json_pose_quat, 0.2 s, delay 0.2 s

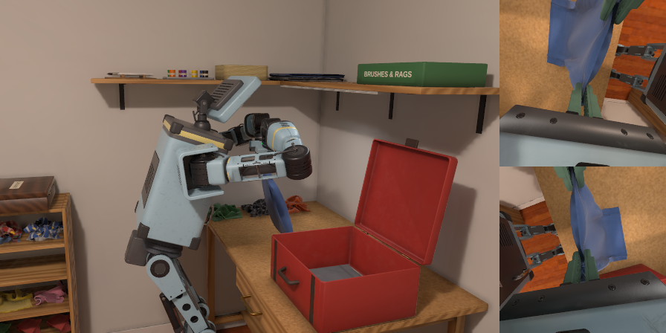R 344 -54 362, 2 25 -97, 100 -4 1, 9. L 363 66 360, 2 -14 -99, -100 4 -2, 7. Base. Camera -227 -1761 767, 27 94 -21, 96 -27 2
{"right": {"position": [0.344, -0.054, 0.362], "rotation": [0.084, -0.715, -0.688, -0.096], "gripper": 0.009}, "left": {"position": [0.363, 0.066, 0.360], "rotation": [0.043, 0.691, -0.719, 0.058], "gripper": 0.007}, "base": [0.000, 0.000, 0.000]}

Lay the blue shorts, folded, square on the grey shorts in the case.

{"right": {"position": [0.344, -0.055, 0.398], "gripper": 0.006}, "left": {"position": [0.362, 0.066, 0.395], "rotation": [0.042, 0.691, -0.719, 0.058]}}
